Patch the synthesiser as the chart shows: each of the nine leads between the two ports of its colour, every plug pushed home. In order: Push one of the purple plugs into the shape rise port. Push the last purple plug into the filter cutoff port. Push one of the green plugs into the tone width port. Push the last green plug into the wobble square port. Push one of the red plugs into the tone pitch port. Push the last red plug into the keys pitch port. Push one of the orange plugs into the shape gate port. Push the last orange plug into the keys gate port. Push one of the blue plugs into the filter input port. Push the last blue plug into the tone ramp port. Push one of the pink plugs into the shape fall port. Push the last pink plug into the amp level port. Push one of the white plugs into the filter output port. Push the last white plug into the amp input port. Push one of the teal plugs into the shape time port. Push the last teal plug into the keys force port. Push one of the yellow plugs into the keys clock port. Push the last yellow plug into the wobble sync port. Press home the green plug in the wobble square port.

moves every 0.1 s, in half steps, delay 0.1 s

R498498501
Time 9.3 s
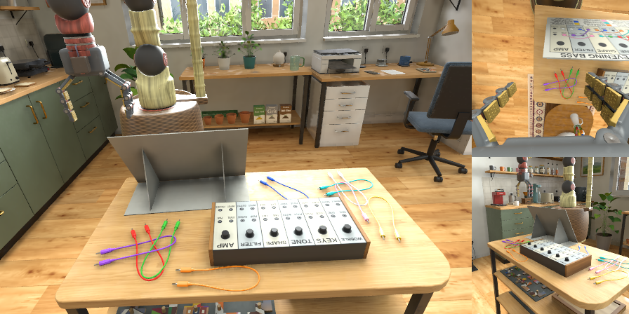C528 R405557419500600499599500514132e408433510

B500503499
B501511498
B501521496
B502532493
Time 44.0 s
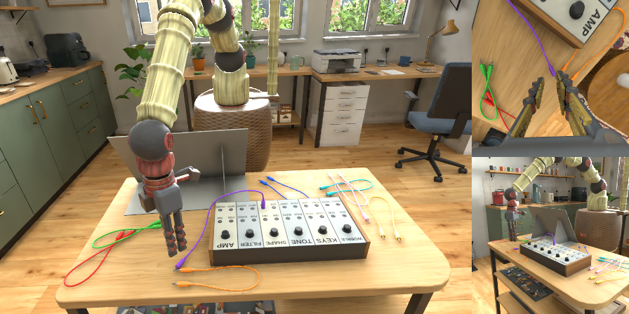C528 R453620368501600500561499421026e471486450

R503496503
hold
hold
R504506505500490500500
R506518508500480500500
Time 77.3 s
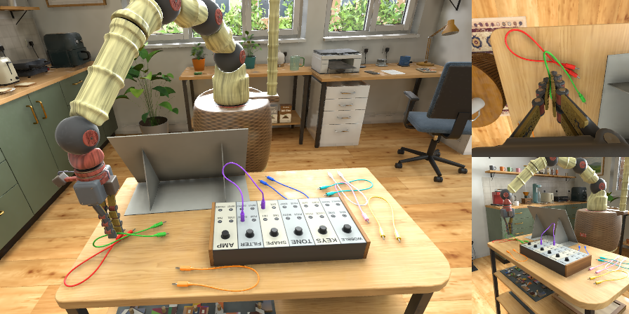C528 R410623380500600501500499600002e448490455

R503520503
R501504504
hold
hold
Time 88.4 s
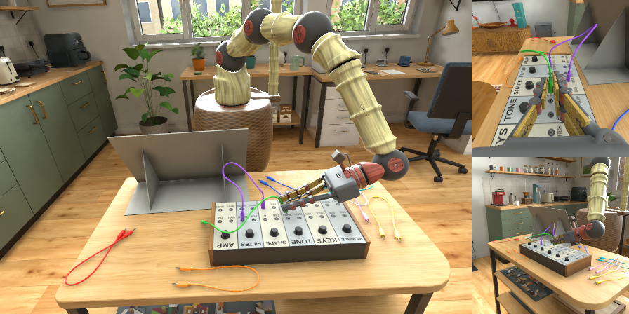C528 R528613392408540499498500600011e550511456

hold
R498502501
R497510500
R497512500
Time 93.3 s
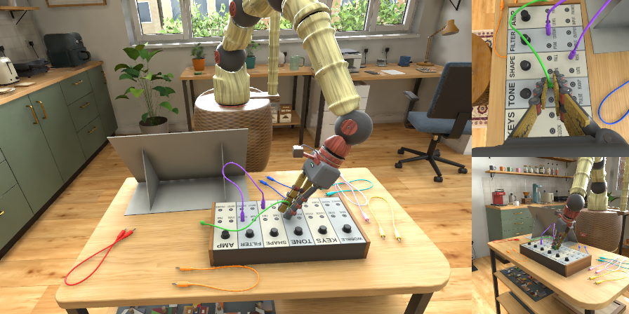C528 R529619391451587499499500600011e531485459

R494498505500500500507
R494496505
hold
hold
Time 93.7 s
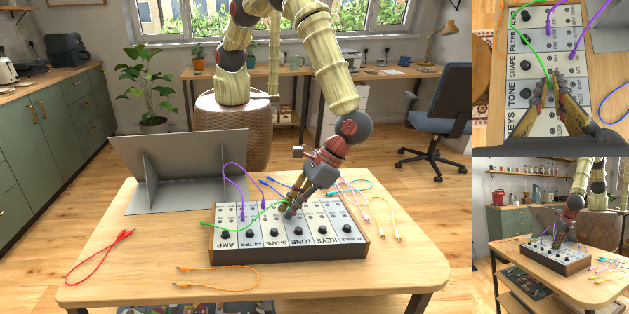C528 R529619391451587499499500600011e531484460

hold
hold
hold
hold
hold
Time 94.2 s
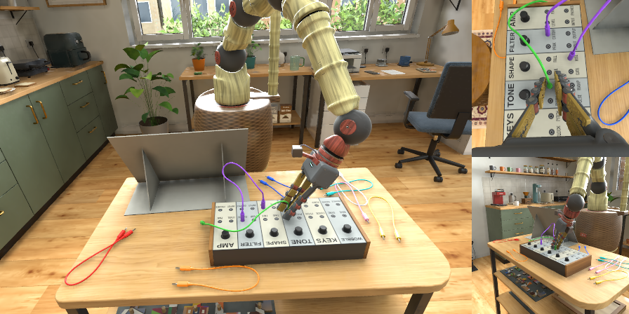C528 R529619392451587499499500600018e531484460

R500490500500500494500
R502484499501500492500
R500484497
R500492500500500497500
hold
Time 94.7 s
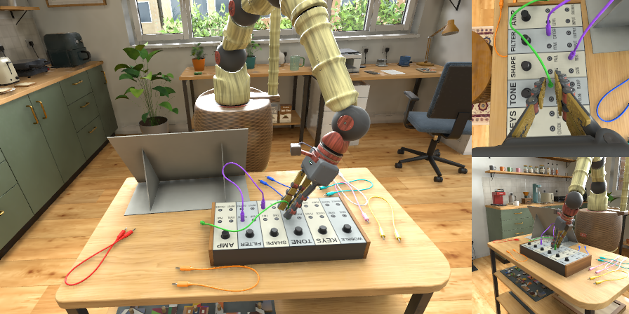C528 R529617391454589499499500600018e529482461

hold
R497496503500500500489
hold
hold
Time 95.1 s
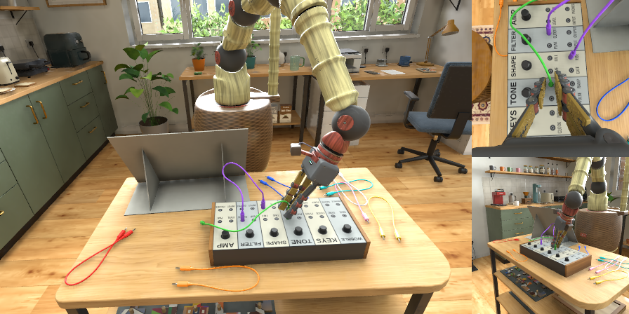C528 R529617391455589500499500600018e529482461

hold
hold
hold
hold
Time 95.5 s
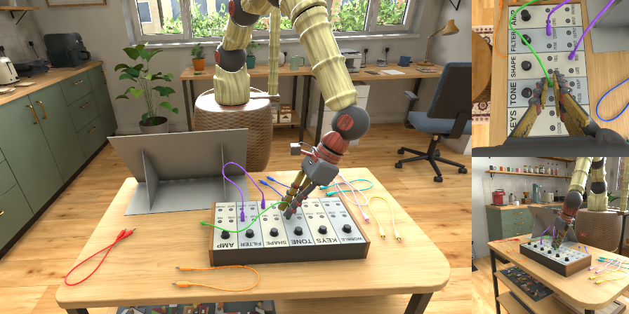C528 R529617391455589500499500600011e529482461

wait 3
R498500501
R500506503
R498512504
R497514503500500497500
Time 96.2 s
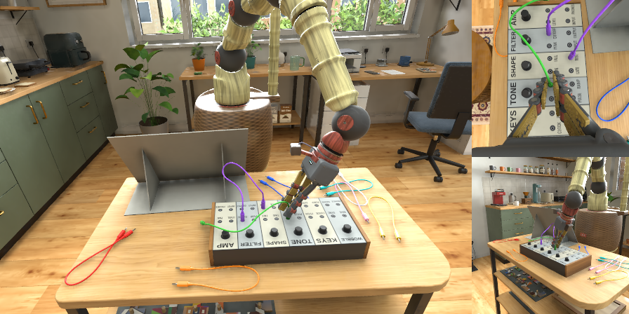C528 R529617391455589500499499600011e529482460

R497516503
hold
R498516504498500501500
R498516504500500503500
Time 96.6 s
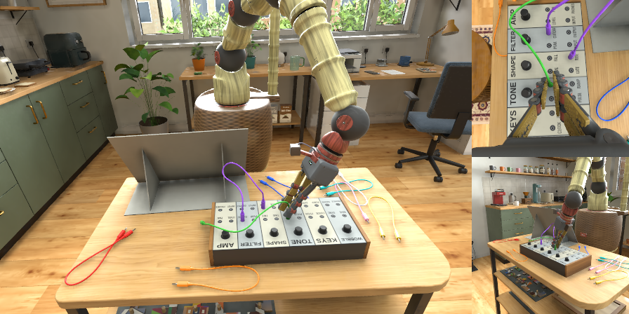C528 R529617391455589500499499600011e529483460

hold
hold
hold
R497506505499500498515
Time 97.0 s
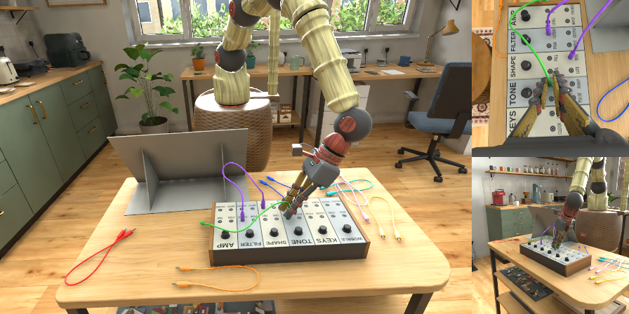C528 R529618391453588500499499600011e530484460

R495500507
R495498507
hold
hold
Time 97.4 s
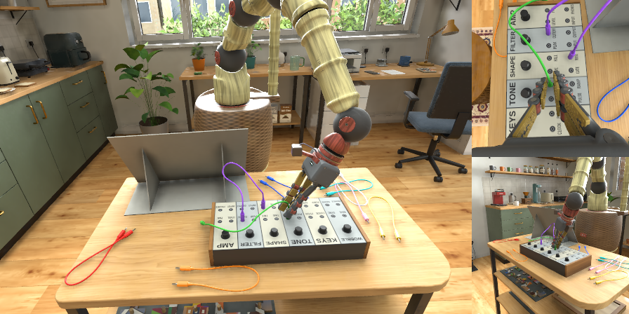C528 R529618392453588500499500600015e530483460

R498490504
R503484503
R508476501
R514466501
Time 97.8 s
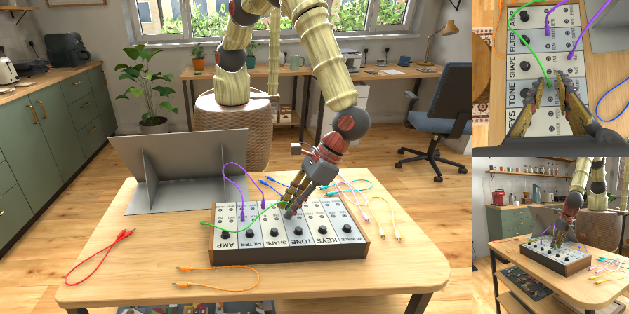C528 R529617392454589500499500600026e530482461

R517462501
R510472502
R503488503
hold
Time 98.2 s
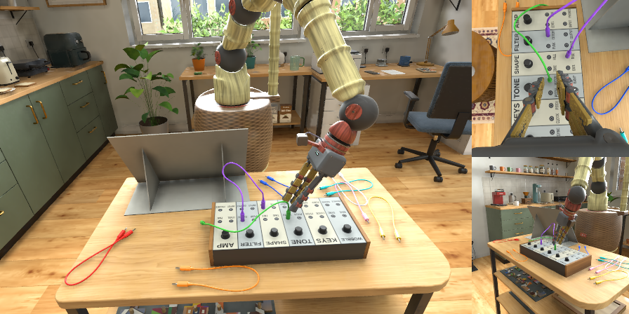C528 R533611392454589500499500600026e530478463

hold
R504478502
R511458501
R516428500500504500500
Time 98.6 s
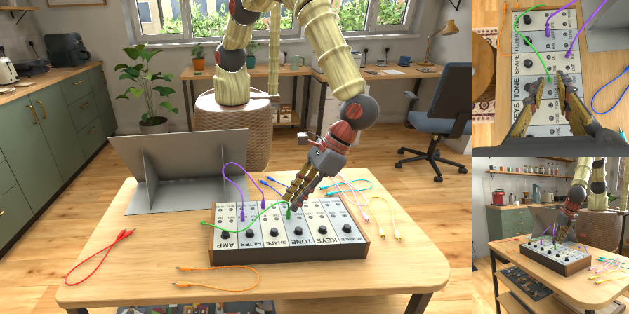C528 R533610392454589500499500600026e530478463

R512410498502512499500
R486398486499534496500
R454402476498556491500
R431410472498572488500
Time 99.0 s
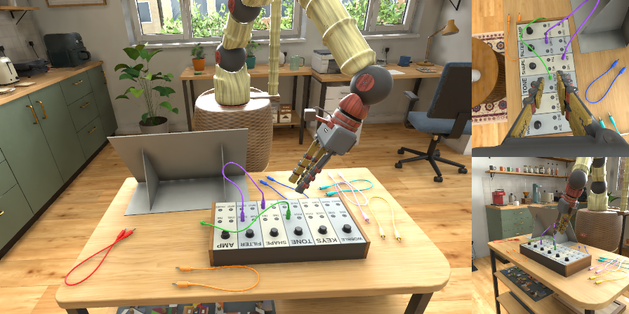C528 R536595391454589502505500600026e528471466

R422418469497578490500
R418430475495584491500
R415442480492588491500
R413456487491590492500
